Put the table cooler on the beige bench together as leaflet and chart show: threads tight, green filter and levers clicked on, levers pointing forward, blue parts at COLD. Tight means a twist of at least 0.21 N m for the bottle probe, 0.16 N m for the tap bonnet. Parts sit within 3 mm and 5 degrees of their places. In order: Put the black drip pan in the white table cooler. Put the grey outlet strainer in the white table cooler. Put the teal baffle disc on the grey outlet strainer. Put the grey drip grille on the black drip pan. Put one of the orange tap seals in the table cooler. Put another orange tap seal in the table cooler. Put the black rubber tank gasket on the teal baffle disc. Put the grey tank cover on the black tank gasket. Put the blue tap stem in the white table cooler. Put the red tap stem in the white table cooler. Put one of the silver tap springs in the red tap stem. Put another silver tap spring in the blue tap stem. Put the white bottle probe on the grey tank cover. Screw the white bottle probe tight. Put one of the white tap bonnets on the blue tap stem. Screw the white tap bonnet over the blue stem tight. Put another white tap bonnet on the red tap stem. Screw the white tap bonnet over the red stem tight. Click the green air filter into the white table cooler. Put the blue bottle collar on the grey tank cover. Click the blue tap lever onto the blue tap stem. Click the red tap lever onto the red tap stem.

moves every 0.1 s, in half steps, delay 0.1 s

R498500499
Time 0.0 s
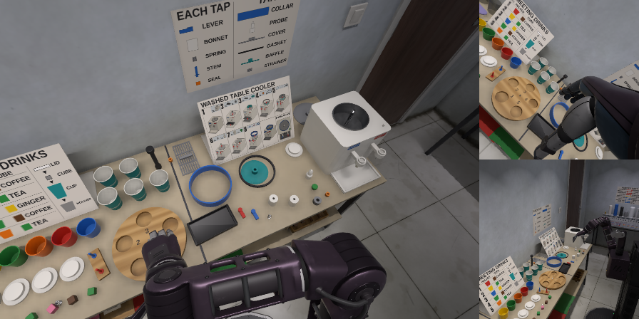C558 R465643274500600500447500585081t513490603i518589604m503590605r489590602l476588586e544609266

hold
Ri501500500r500491501l500498501
Rm501500500r500464495l502480506
Ri502500500m502500500r502447472l505455497
Rr502458456l506449473
Rr502482464l503470461
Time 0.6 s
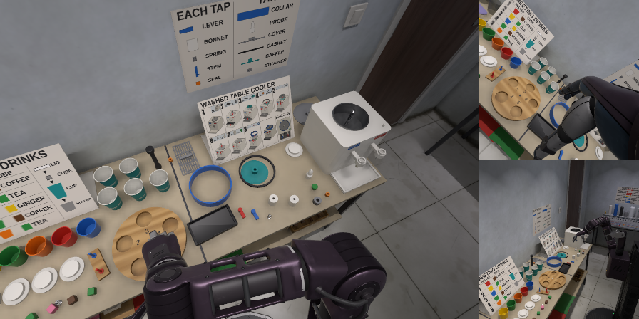C558 R465643274500600500447500585081t513490603i519589604m504590605r490551595l478564591e544609266

Rl502491469
Rl500500489
Rr500500496l500500496
R498500496r500500498l500500498
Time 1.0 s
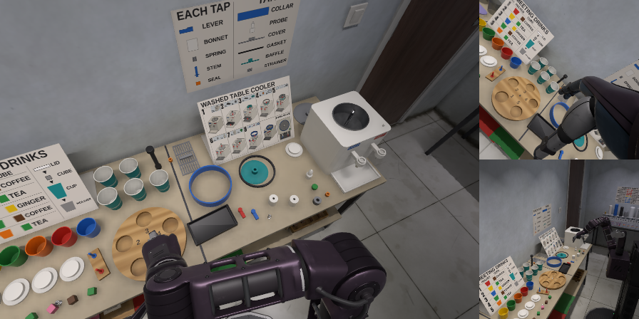C558 R465643274500600500447500585081t513489603i520589604m505590605r491533559l482532552e544609266

R493502492494502505500r500500498
R485506483483506512500
R478512473471510518500e502502504
R470512464458516526500e504502505
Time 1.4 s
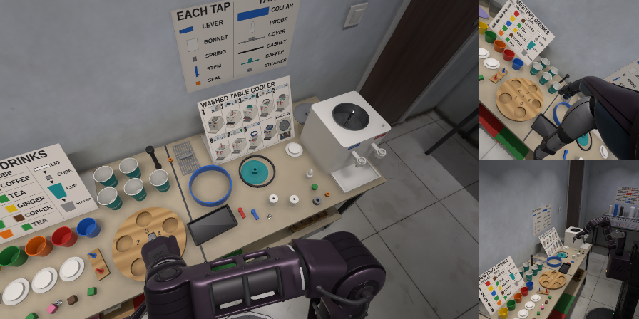C558 R464644273496600495448502585081t513489603i520589604m505590605r492533556l482532550e544609267

R464508455446522532500e506506509
R459504448430530535500e506510515
R452494444417538540500e505510516
R448478446401548540500e508512519
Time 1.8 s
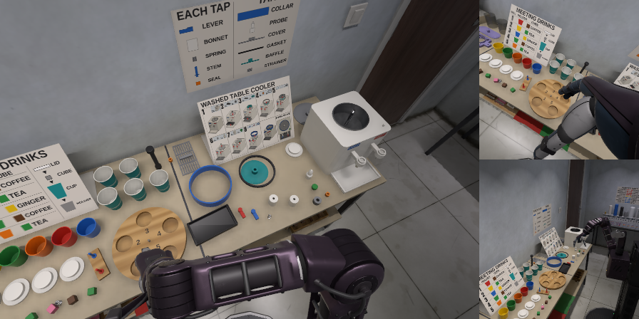C558 R456645263473589462458525587081t513489603i520589604m505590605r492533556l482532550e545610268

R445462453388556538500e507514520
R446448469376564534500e507516523
R447434490363572528500e509516524
R453428519351576524500e512518524
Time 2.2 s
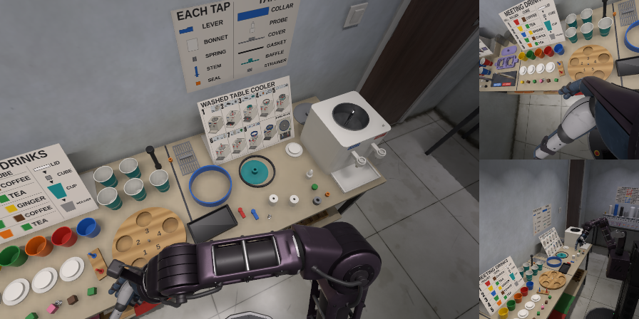C558 R444637253434533433475575561081t513489603i520589604m505590605r492533556l482532550e546613272

R457430550341578520500
R467440583334578517500
R477458609326578513500
R493482628325578512500
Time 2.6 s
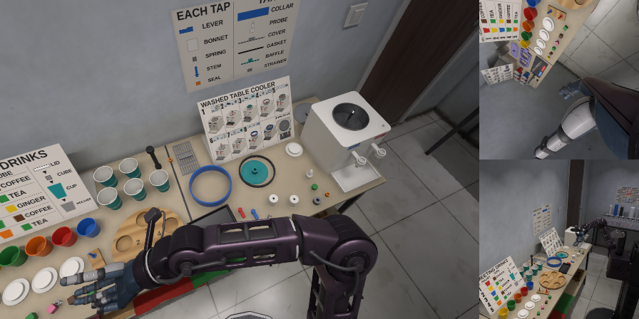C558 R435622261408472472476596485081t513489603i520589604m505590605r492533556l482532550e548617277

R506510638323578514500
R520538639331576517500
R532564633337576519500e510522523
R545582620346576521500e511520518
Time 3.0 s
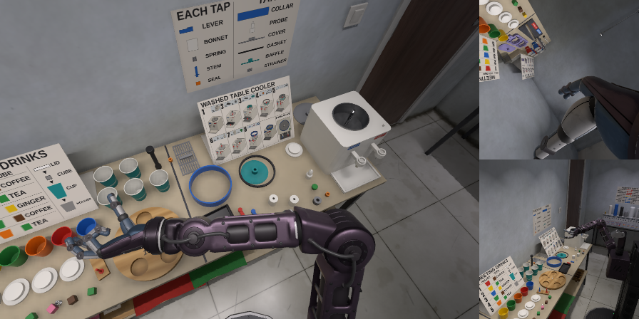C558 R436622293424492565435514425081t513489603i520589604m505590605r492533556l482532550e550620281

R552594600359578523500e511518516
R559600578373578521500e509518514
R562598560387576519500e510516513
R561592542404570517500e509512512
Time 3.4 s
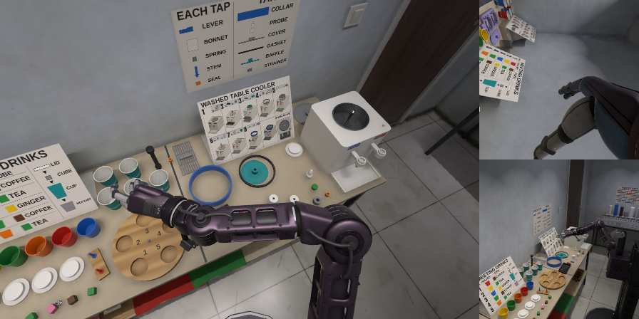C558 R447643315460558570413452490081t513489603i520589604m505590605r492533556l482532550e552625285

R557582528419564514500e507510508
R551572516434558510500
R542558507448550506500
R533542503462538504500
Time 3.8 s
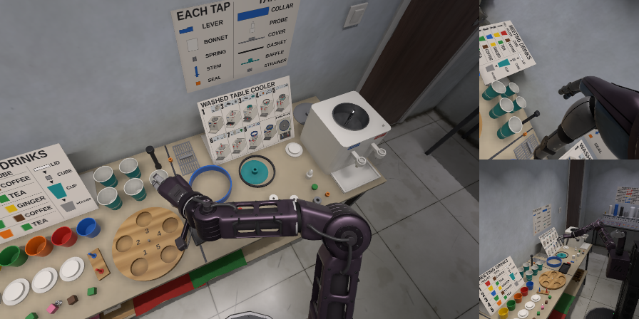C558 R460661321477589539430457557081t513489603i520589604m505590605r492533556l482532550e554627287

R521528499476524502500
R511514498490512500500
hold
hold
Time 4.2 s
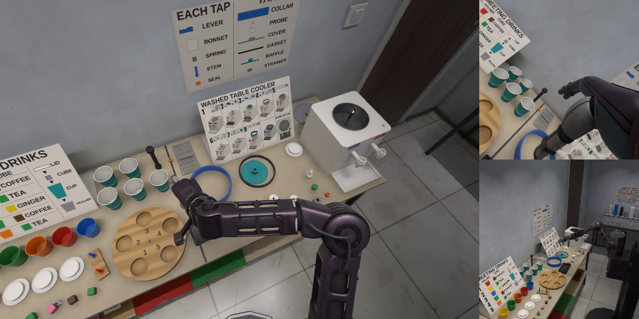C558 R465668321481595525443469576081t513489603i520589604m505590605r492533556l482532550e554628288

R498498496500500500500
hold
R500504497t500504501i500495501m500495500
R500542497t500512501i500485501m500488500
R498588499t500512501m500488500e493528522
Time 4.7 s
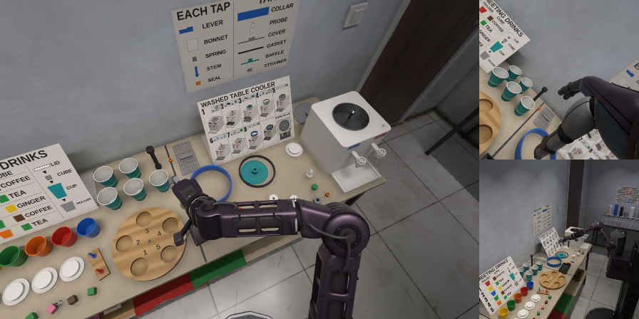C558 R465669321481595525444469577081t513492604i520585605m505586605r492533556l482532550e554628288

R498618499t500512500i500489500m500488500e489540531
R498622499t500511500i500489500m500488500e483550535
R500622497t500512500i500488500m500488500e482560537
R498622496t500512500i500489500m500488500e481578541
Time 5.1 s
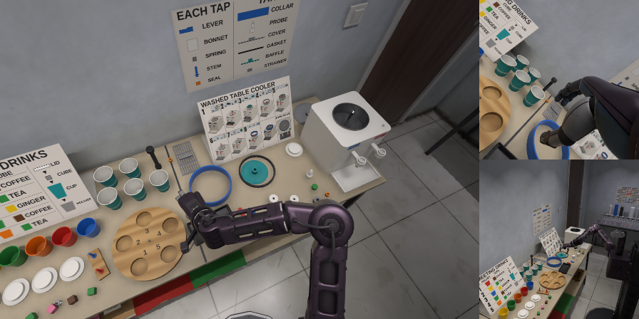C558 R465689322482595525444469577053t513506605i520570606m505572605r492533556l482532550e552636293

R500622497t500510500i500494500m500495500e486590542
R500616497t500503500i500496500m500495500
R500576497t500503500m500496500
R500532497t500504499i500496499m500497499r500501499
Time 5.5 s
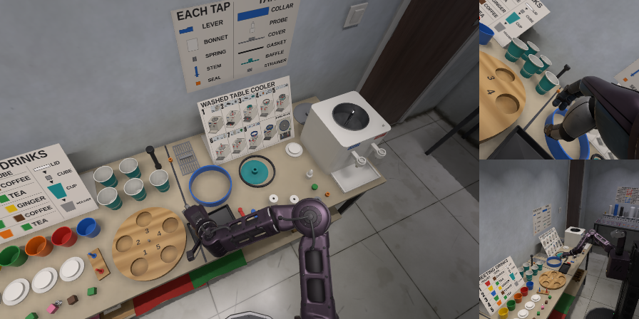C558 R465716321482595525444469577030t513518605i520559606m505561605r492533556l482532550e548652301

Rt500502500i500500499m500499500
Ri500501500
hold
hold
R500498497
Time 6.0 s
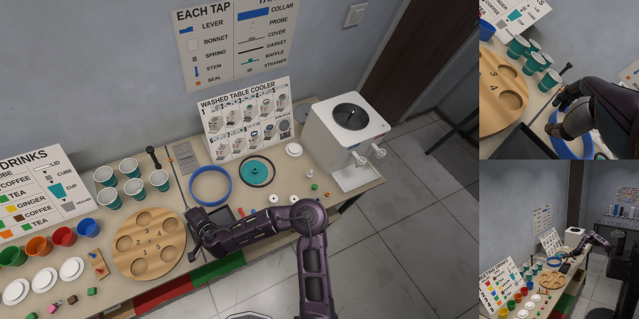C558 R465718321481595525444469577027t513520605i520559605m505559605r492534555l482532550e548656302

R498496496
hold
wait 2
B498501496
B492503483
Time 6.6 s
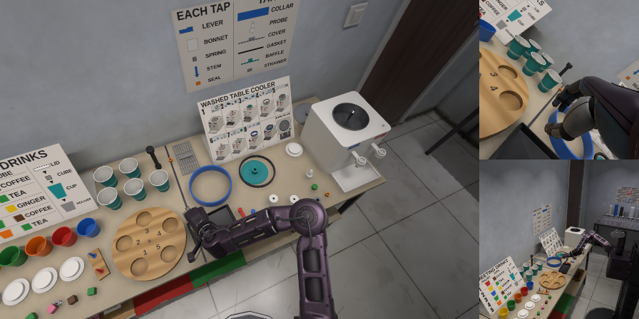C558 R465718321481595525444469577027t513520605i520559605m505559605r492534555l482532550e548655302

B484506466
B480509456
B480509456
B486506469
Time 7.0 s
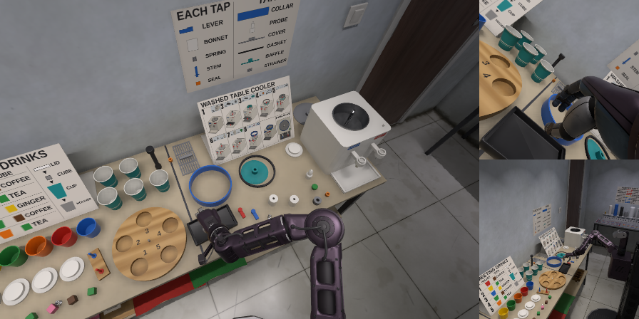C558 R478718319484595527451469581027t513520605i520559605m505559605r492534555l482532550e558655293

B494502487
hold
hold
hold
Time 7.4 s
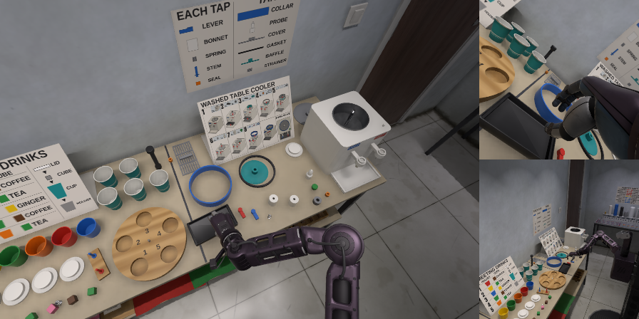C558 R486718317485595528455469584027t513520605i520559605m505559605r492534555l482532550e565655287

hold
hold
hold
R498504499
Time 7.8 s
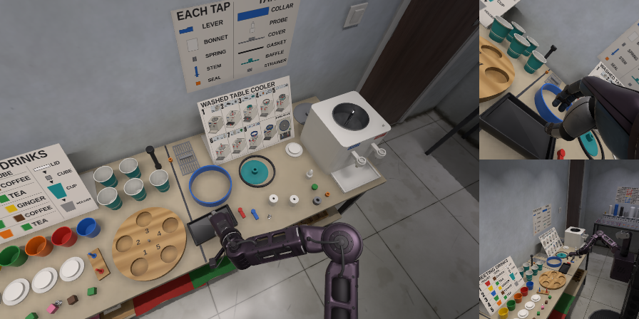C558 R485718318485595527455469584027t513520605i520559605m505559605r492534555l482532550e565655287

R501534496
R502564494
R502572497
R501558498e487532507
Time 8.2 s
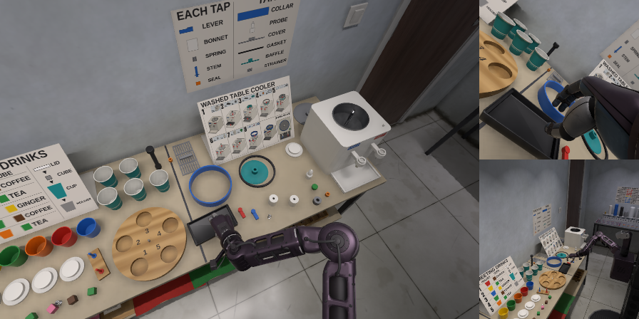C558 R486724317485595527455469584027t513520605i520559605m505559605r492534555l482532550e564660288

R500532497e492516504
R498510496
hold
hold
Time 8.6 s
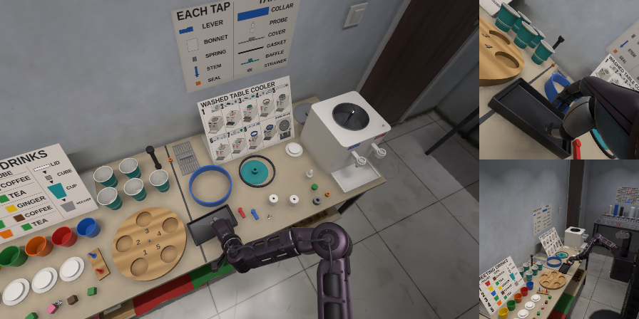C558 R486732317485595527455469584027t513520605i520559605m505559605r492534555l482532550e562665289

R500522497498500499500e500526503
R500546497498498499500e506550505
R500556497
R501552498
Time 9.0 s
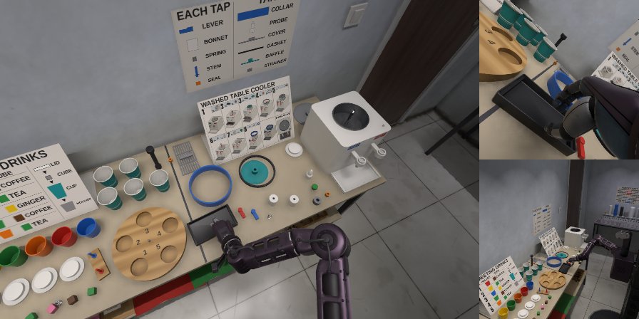C558 R486737317486595527455470584027t513520605i520559605m505559605r492534555l482532550e563670290

R500540497
R500526497
R498512496
hold
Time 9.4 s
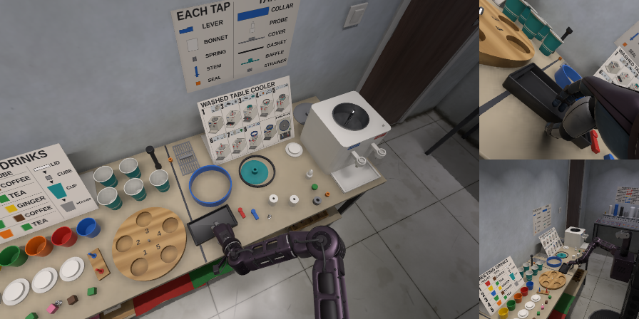C558 R486745317486595527454470584027t513520605i520559605m505559605r492534555l482532550e562677290

hold
hold
Rt500506500i500495500m500495500
hold
Rt500505500i500495500m500495500
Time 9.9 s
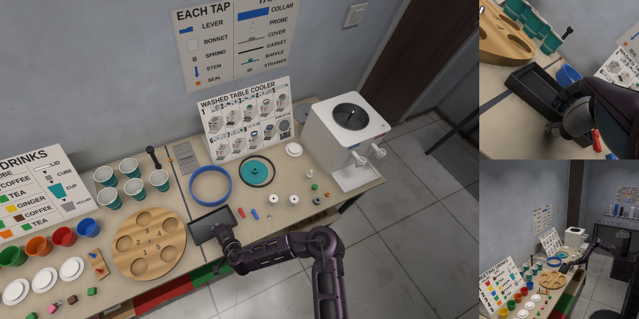C558 R486746317485595527455470584021t513523605i520556605m505556605r492534555l482532550e562677290

Rt500505500i500495500m500495500
Rt500505500i500495500m500495500
Rt500505500i500495500m500494500
Rt500505500i500494500m500494500
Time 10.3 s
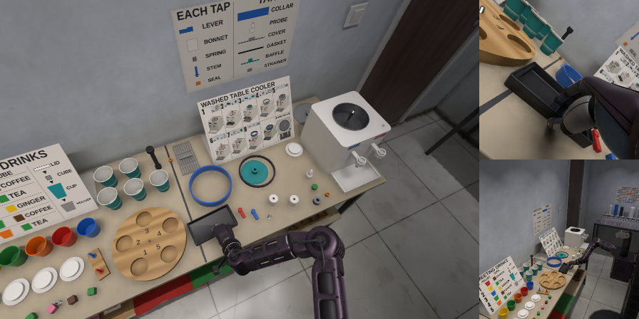C558 R486746317485595527455470584010t513528605i520551605m505551606r492534555l482532550e562677290

Rt500505500i500494500m500494500
Rt500505500i500494500m500494500
Rt500503499i499498499m500498499
Rt500508497i499496498m500497497r500500499l500501499
